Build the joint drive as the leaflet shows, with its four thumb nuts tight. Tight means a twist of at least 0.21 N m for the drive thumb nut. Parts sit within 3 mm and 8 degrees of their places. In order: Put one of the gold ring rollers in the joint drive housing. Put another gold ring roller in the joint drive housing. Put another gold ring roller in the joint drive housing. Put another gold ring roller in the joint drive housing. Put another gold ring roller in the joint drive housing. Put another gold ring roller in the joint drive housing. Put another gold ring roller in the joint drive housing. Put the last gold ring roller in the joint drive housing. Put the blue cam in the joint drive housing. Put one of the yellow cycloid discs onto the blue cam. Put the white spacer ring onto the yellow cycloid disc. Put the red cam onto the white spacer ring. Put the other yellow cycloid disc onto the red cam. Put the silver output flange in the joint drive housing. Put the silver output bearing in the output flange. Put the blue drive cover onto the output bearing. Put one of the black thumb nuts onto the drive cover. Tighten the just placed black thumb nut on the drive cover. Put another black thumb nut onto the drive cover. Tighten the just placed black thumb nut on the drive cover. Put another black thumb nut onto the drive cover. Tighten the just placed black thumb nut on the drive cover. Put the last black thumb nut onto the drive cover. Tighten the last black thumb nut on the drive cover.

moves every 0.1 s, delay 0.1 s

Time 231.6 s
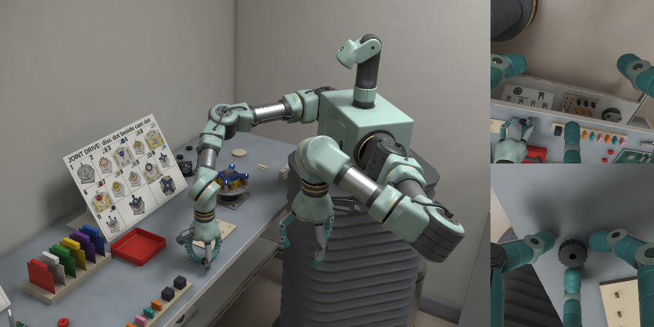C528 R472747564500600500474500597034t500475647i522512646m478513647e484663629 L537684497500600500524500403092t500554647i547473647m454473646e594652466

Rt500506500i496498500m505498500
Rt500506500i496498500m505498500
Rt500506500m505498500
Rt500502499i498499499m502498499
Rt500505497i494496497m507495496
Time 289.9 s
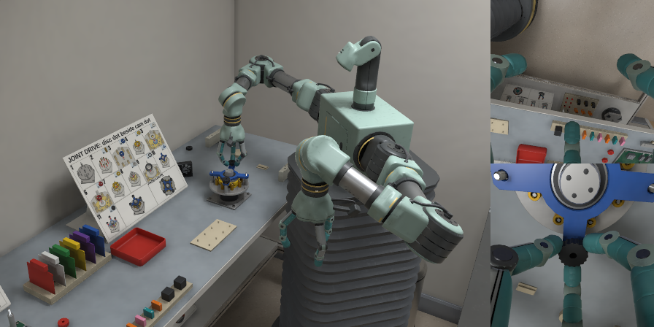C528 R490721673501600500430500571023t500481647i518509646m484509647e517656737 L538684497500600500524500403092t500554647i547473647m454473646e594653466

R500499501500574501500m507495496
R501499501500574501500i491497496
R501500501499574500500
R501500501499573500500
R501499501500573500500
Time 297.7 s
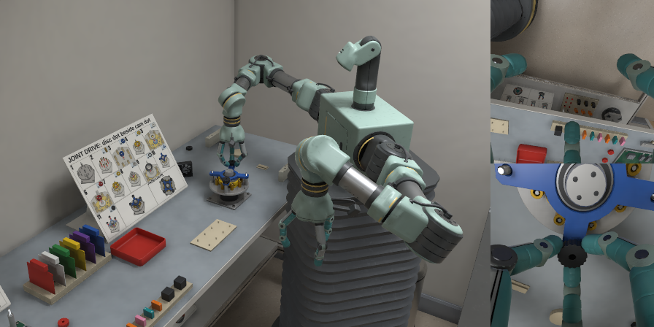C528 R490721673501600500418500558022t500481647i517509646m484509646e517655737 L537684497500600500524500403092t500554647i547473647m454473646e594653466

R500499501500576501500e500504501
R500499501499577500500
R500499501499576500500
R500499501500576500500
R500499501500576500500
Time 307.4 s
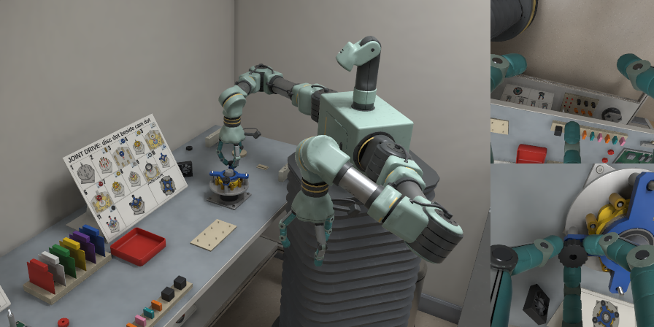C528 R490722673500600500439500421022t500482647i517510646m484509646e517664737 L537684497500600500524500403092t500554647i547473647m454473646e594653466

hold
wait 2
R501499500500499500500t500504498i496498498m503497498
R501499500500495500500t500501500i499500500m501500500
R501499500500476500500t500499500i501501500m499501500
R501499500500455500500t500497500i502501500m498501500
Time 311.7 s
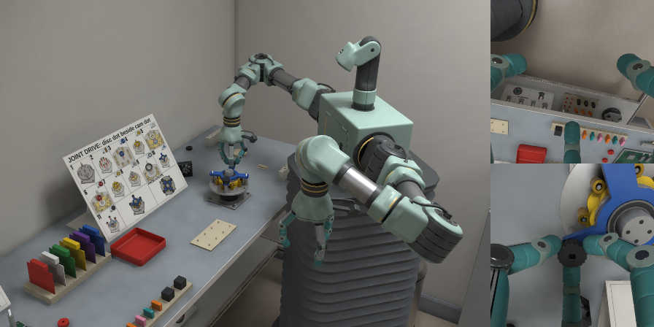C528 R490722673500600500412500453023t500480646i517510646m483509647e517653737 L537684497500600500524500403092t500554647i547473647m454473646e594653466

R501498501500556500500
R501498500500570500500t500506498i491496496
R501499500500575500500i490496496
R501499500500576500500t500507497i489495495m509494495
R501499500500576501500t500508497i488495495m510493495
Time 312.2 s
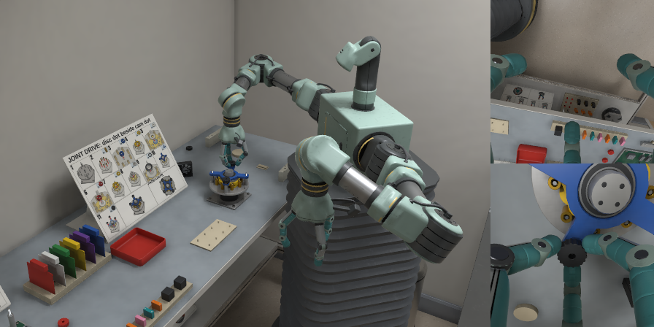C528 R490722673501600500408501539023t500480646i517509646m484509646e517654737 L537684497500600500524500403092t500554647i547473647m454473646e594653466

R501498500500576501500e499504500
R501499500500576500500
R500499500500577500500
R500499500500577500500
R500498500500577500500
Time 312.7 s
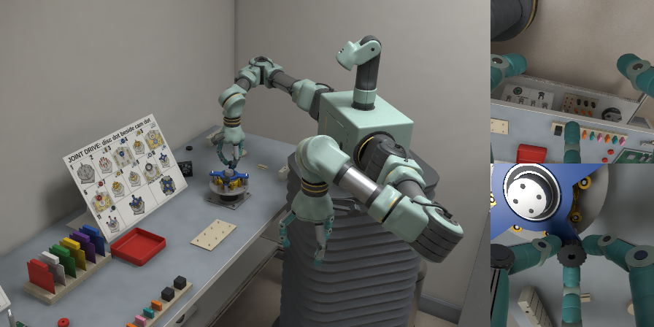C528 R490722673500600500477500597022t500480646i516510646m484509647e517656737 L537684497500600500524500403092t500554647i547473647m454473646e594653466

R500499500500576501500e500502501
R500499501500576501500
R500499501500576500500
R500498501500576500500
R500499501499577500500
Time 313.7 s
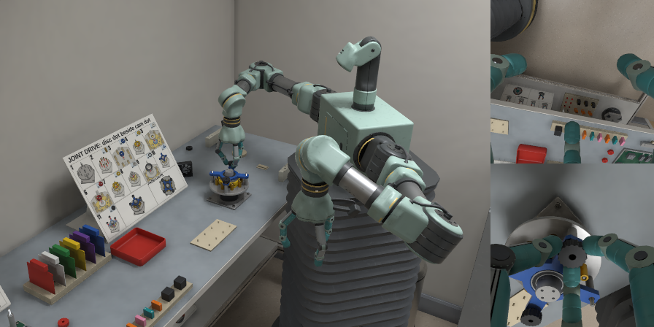C528 R490722672500600500596500471022t500481646i516510647m483509647e517661737 L537684497500600500524500403092t500554647i547473647m454473646e594653466

R501499501500576500500
R501499501500577500500
R501499501500577500500
R501499501500577500500
R501499501500576500500e499504500
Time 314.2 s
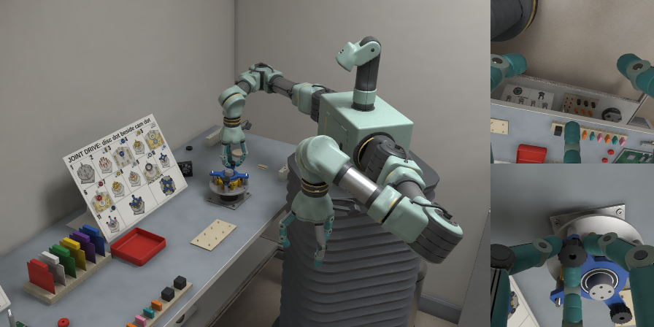C528 R490722672500600500512500401022t500481646i517510647m484509647e517663737 L537684497500600500524500403092t500554647i547473647m454473646e594653466

R501499501500576500500
R501499501500563500500
R501499501500542500500i488495494m510492494
hold
hold
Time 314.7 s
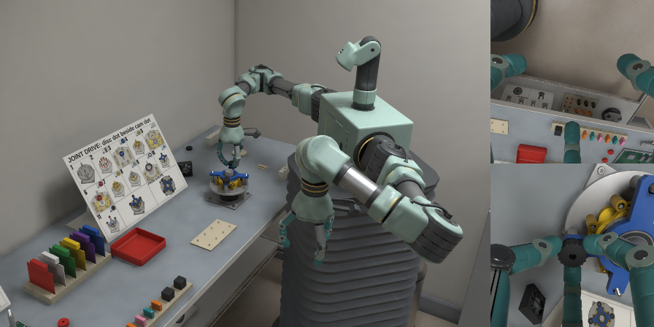C528 R490722673500600500441500419022t500481646i517510647m484509647e517664737 L537684497500600500524500403092t500554647i547473647m454473646e594653466

hold
hold
R501498501500499500500t500505498i491496496m508495496
R501498501500494500500t500502499i497499499m503498499
R501499501500476500500t500499500i501500500m499500500
R501499501500455500500t500498500i502501500m498501500
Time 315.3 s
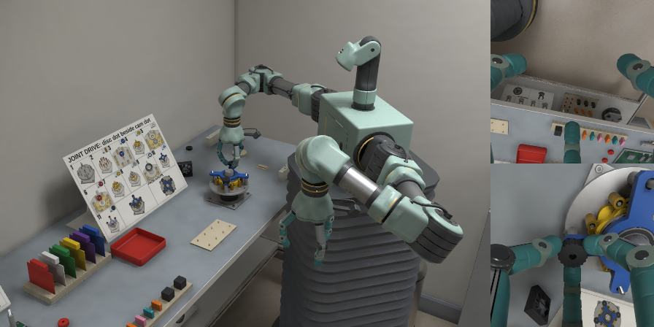C528 R490722673500600500441500419024t500480646i518511647m483509647e517664737 L537684497500600500524500403092t500554647i547473647m454473646e594653466

R501499500500437500500t500497500i503501500m497502500
R501499500500428500500t500496500i503501500
R501499500500425500500t500498500m498502500e498493500
R501499500500424500500t500499500m498502500
R501498500500424500500t500499500
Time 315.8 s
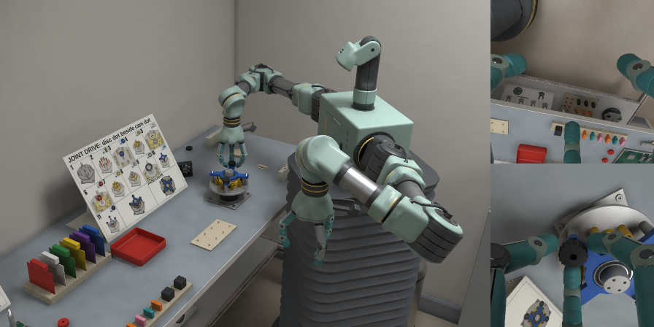C528 R490722673500600500513500401031t500476646i521512647m480511647e517663737 L537684497500600500524500403092t500554647i547473647m454473646e594653466

R501499501500424500500
R501499500500424501500
R501499500500424501500
R501499500500424501500e500493499
R501499501500424500500
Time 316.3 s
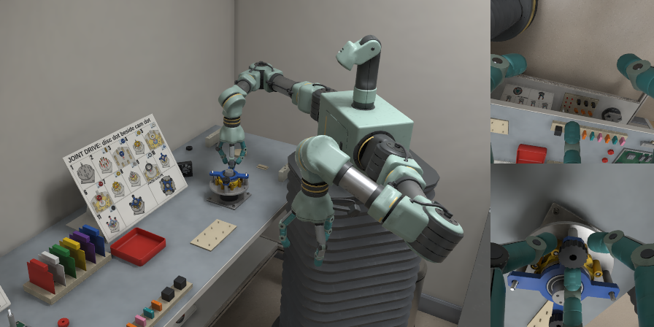C528 R490722673500600500592500461034t500475646i521513647m479513647e517661737 L537684497500600500524500403092t500554647i547473647m454473646e594653466

R501499501500424500500
R501498501500424500500
R501499500500424500500
R501498500500424500500
R501499500500424500500e499492499
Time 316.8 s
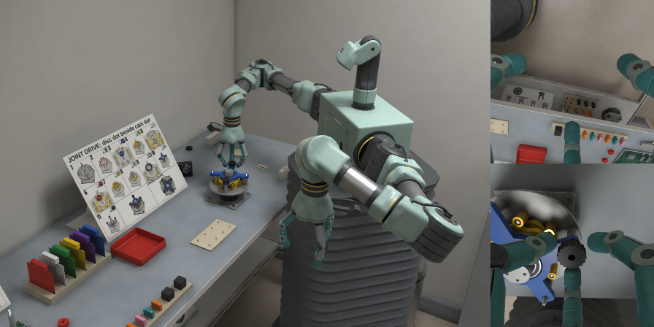C528 R490722673500600500573500568034t500475646i521513647m479513647e517659737 L537684497500600500524500403092t500554647i547473647m454473646e594653466

R501499500500424501500
R501499501500424501500
R501499500500424501500
R501498501500424500500
R501499501501424500500
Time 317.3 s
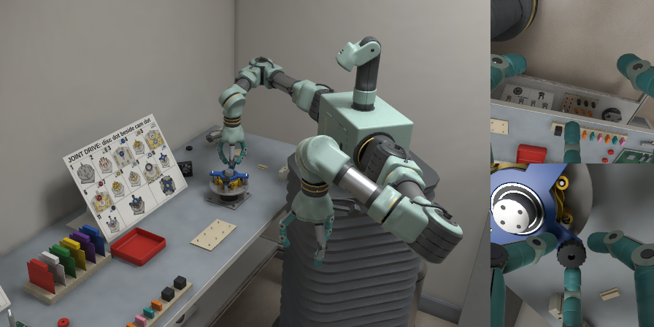C528 R490722673500600500478500598034t500475646i521513647m479513647e517656737 L537684497500600500524500403092t500554647i547473647m454473646e594653466

R500499501501424500500
R501499500500424500500e498493498
R501499500500424500500
R501499500500424500500
R501499501500424500500
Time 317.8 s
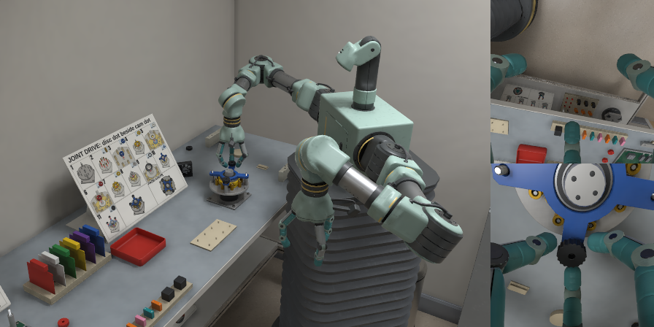C528 R490722673500600500408500540034t500475646i521513647m479513647e517654737 L537684497500600500524500403092t500554647i547473647m454473646e594653466

R501499500500428500500t500504501i496497500m504497500
R501499500500447500500i495497500m505497500e498493497
R501499500500468500500t500505500i495497500m505497500
Rt500506499i495497499m505497499
Rt500502499i498499499m501499499
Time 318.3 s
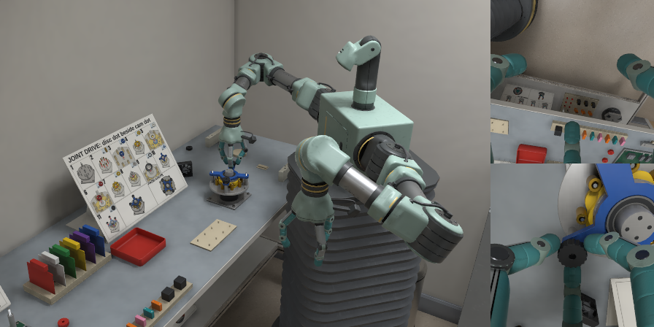C528 R490722673500600500410500456026t500479647i518511647m482510647e517652737 L537684497500600500524500403092t500554647i547473647m454473646e594653466

Rt500507497i492494496m509495496
Rt500512494i485490491m516491491
Rt500516492i480487488m521489488
hold
R501498501500513500500t500515493m519490489
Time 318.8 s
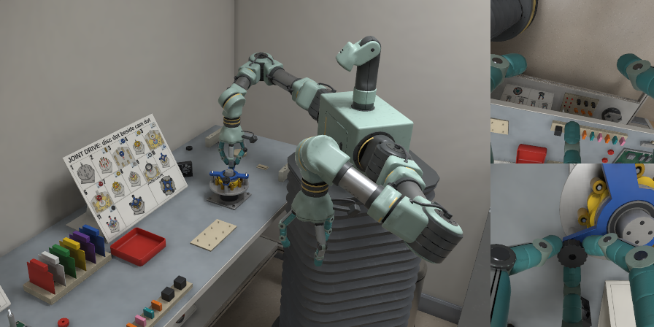C528 R490722673500600500412500453022t500481646i516510646m484509646e517652737 L537684497500600500524500403092t500554647i547473647m454473646e594653466

R501498501500535500500
R501498501500557500500
R501498500500570500500
R501498500500574500500
R501498500500575500500
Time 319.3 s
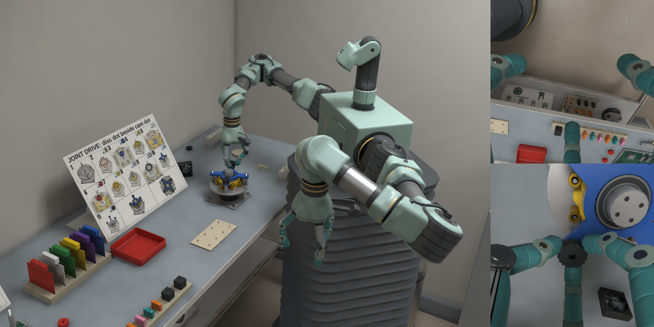C528 R490722673500600500400500499021t500481646i517509646m485510646e517653737 L537684497500600500524500403092t500554647i547473647m454473646e594653466

R501498500500576500500
R500498500500576501500e499503500
R500498500500577501500i479490488m517488489
R500498500500576500500
R500498500500576500500
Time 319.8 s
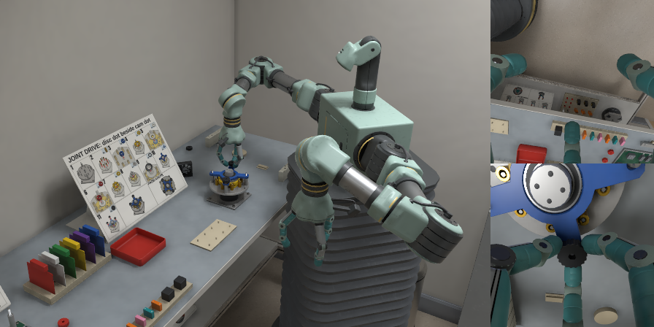C528 R490722673500600500448500586021t500481646i517509646m485510646e517656737 L537684497500600500524500403092t500554647i547473647m454473646e594653466

R500498501500576500500
R500497501500577500500
R500497501500577501500e500502500
R500498501500577500500i481490489m519489489
R500497501500576500500
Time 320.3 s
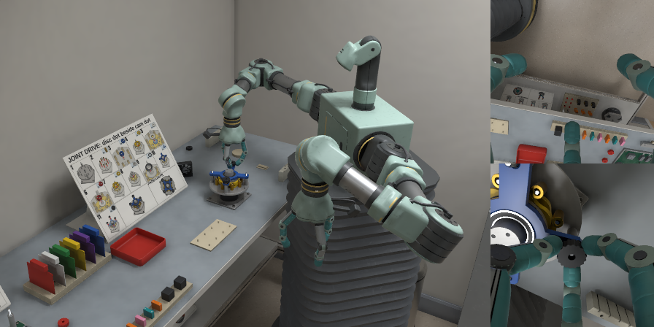C528 R490722673500600500557500582021t500481646i516509646m484509646e517658737 L537684497500600500524500403092t500554647i547473647m454473646e594653466

R500497501500576500500
R500497501500576500500
R500498501500577500500
R500498501500577500500i478493489m516485489
R501498501500577500500e499503499
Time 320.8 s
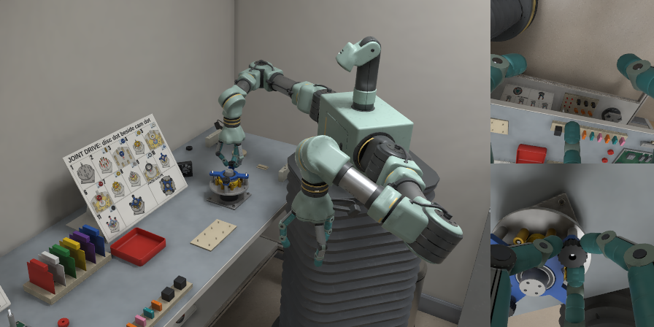C528 R490722672500600500600500503022t500481646i518507646m486513646e517660737 L537684497500600500524500403092t500554647i547473647m454473646e594653466

R501497501500577500500i477496488m513481489
R501497500500568500500i476500489m511477489
R501497500500554500500i476503490m510474489
R501499500500498500500i475505490m509473489
Ri477506491m508471489
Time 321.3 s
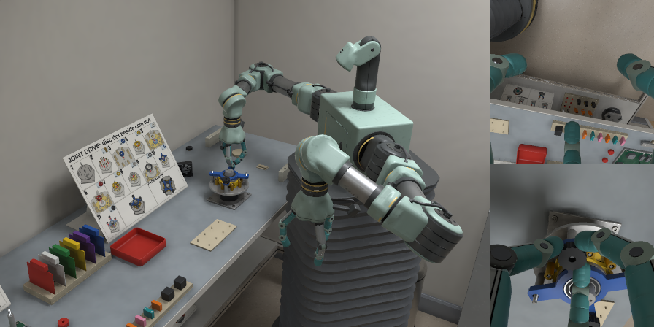C528 R490722673501600500559499419021t500482646i516502645m490518646e517662738 L537684497500600500524500403092t500554647i547473647m454473646e594653466

hold
Rt501514493i480505491m510472488
Rt501515493i482501492
hold
R497499498500505501500
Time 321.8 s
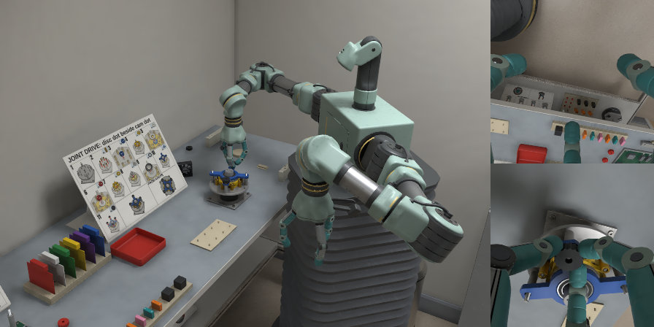C528 R491722673501600500571499429020t500481646i512508645m486515646e518662738 L538684497500600500524500403092t500554647i547473647m454473646e594653466

R497499498500513501500
R497499498500520501500
R497499499500524501500i483501492
R497499499500525501500
R497499499500525501500
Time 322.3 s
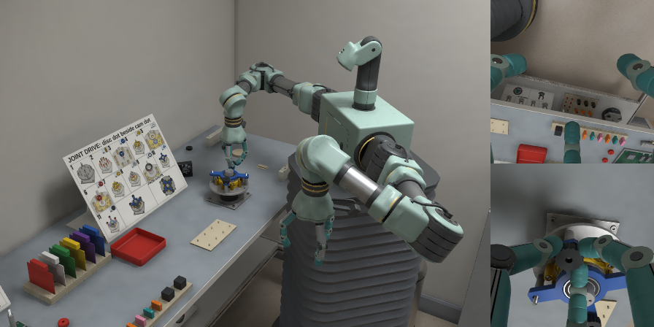C528 R491722673501600500555500417020t500481646i513507645m488516646e517662737 L538684497500600500524500403092t500554647i547473647m454473646e594653466

R501499500500497500500
Ri485495492
R502499502i489492493
Ri495489496
Ri497489497
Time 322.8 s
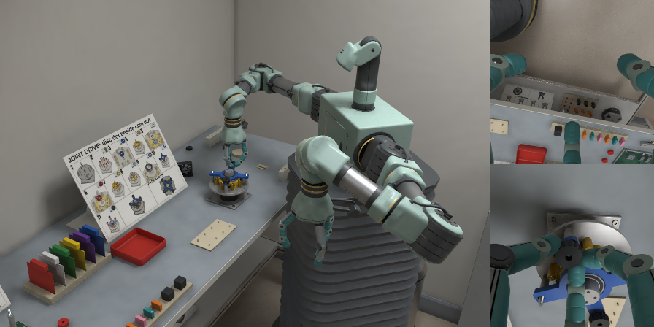C528 R491722672501600500554500416021t500479647i505515643m487512646e517663737 L537684497500600500524500403092t500554647i547473647m454473646e594653466

R501499501500500500500i498488497
hold
Rt500518491i498488497
Ri499487497m511477488
Rt500516493i499490498m509481491
R501499503500499500500t500507498i499496499m505493497
R500499504500496500500t500499500i500501500m499500500
R500500504500479500500t500498500i501501500m498501500
R500500503500459500500t500503499i506493502m499495500
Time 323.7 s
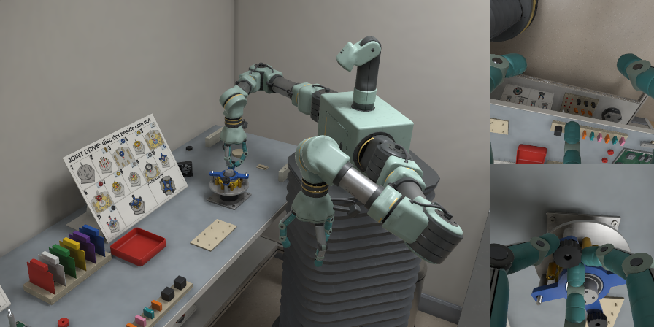C528 R491722672500600500555500416022t500477647i506515644m486513646e517663737 L537684497500600500524500403092t500554647i547473647m454473646e594653466

R500500502500457500500t500510497i499487498m508490496
R501500502500468500500t500515494i491484493m516486491
Rt500517492i483486488m521487487
hold
Ri486486490m521489488
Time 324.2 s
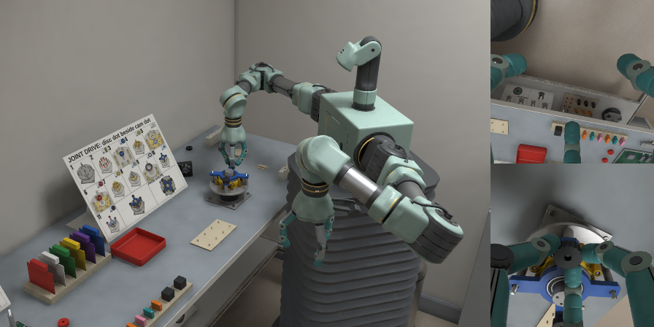C528 R491722673500600500584500446021t500479647i507513645m484510647e517662738 L538684497500600500524500403092t500554647i547473647m454473646e594653466

R500499501
Rm521490489
hold
R500499501500502500500
R500499501500509500500
R500499501500517500500
R500499501500522500500i486486490m522490488
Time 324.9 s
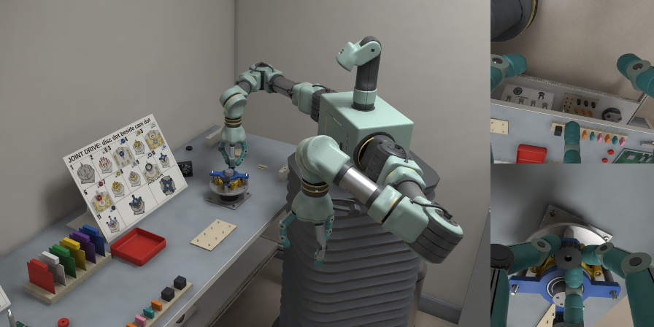C528 R491722673500600500581500441021t500479647i507513645m485512647e517662738 L537684497500600500524500403092t500554647i547473647m454473646e594653466

R500499501500525500500
R501499501500526500500
R501499502500526500500t500515493i483488489m518486489
R501499502500526500500
R501499502500526500500i481491488m516484489
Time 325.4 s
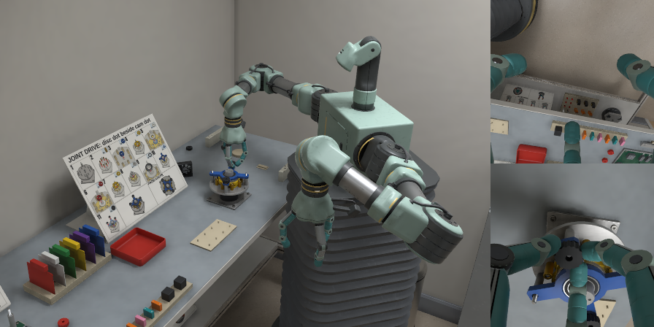C528 R491722673500600500559500419021t500479646i510511646m488515646e517663738 L537684497500600500524500403092t500554647i547473647m454473646e594653466

R500499502500526500500i480491487
R500499502500524500500t500514494i479492487m515482489
R500499502500519500500i479494488
R500499502500515500500
R499499501500511500500i477495486m513479489
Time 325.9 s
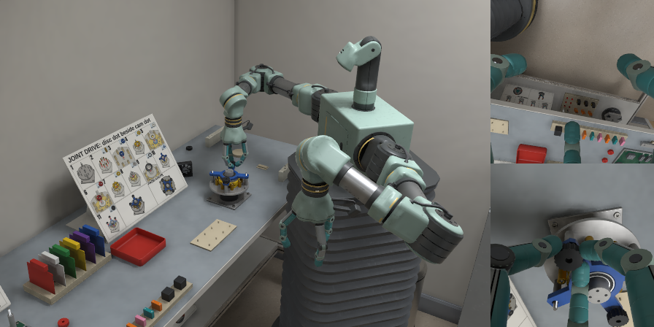C528 R491722673501600500532500405020t500481646i510510646m489517646e517664738 L538684497500600500524500403092t500554647i547473647m454473646e594653466

R499499501500510500500
R498499501500509500500t501512495i478496488m512477489
R498499502500508500500
hold
Rt501512494i479497488m511476489
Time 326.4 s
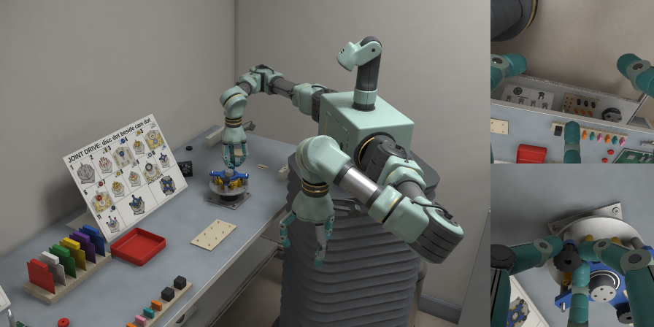C528 R491722673501600500520500402019t500481646i510509645m489517646e517664738 L538684497500600500524500403092t500554647i547473647m454473646e594653466

R498499502500502501500
Rt501512494m511475489
hold
R500499501500500500500t501512495m510474489
hold
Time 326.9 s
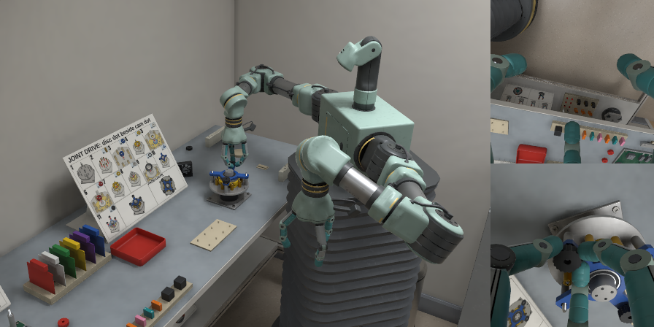C528 R492722672501600500518500402019t500481646i509509645m489517646e517664738 L538684497500600500524500403092t500554647i547473647m454473646e594653466

Rt501512495m509473489
Rt501514494i486494492
Rt501514493i488494492m510474488
Rt501511495i491495494m510481491
R498499503t500504498i497498498m503494498
R497499503500502501500t500499500i501500500m499500500
R497499503t500498500i501501500m498501500
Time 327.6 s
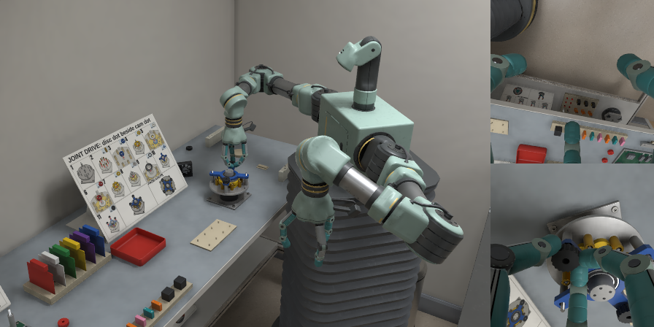C528 R491722672501600500519500402021t500479647i504514644m489516646e517664737 L538684497500600500524500403092t500554647i547473647m454473646e594653466

Rt500496500i502501499m496500500
Rt500495500i502501499m495500500
Ri510501501m493500500
Rt500499500i513500502m491497500
Ri515499502m493495500
